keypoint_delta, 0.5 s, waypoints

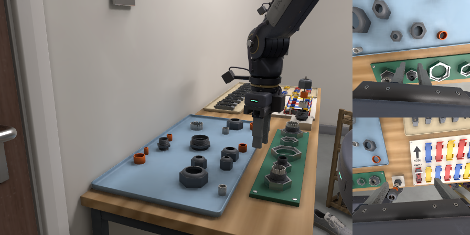R 374 108 1158, -1 100 0, 41 0 91, 110. L 196 269 721, -1 100 0, 57 0 82, 29. Base. Camera 1164, 0 28 96, 100 1 0

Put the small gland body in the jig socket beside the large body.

R500500500 L317500598498500517505501485 B500500500
